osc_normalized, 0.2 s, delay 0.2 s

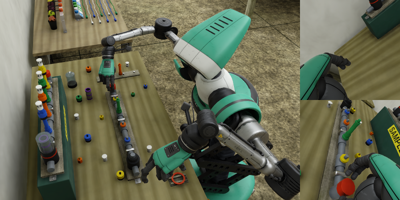R 498 -299 75, -1 5 -100, 31 95 4, 42, tips 15 19 124, 24 75 125, 6 75 125, -10 40 66, -21 39 59. L 443 399 273, 0 0 -100, -100 0 0, 96, tips 15 12 123, 24 -105 124, 6 -106 125, -10 -40 66, -21 -39 59. Base. Camera 612 865 1001, -19 -72 -67, -96 27 -1

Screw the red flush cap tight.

[0.000, 0.000, 0.000, 0.000, 0.001, -0.017, 0.38, 0.000, -0.007, 0.000, 0.000, -0.019, 0.000, 0.000, -0.019, 0.000, 0.000, 0.000, 0.000, 0.000, 0.000, 0.000, 0.000, 0.000, 0.000, 0.000, 0.000, 0.000, -1.00, 0.000, 0.000, 0.000, 0.000, 0.000, 0.000, 0.000, 0.000, 0.000, 0.000, 0.000, 0.000, 0.000, 0.000, 0.000, 0.000, 0.000, 0.000]
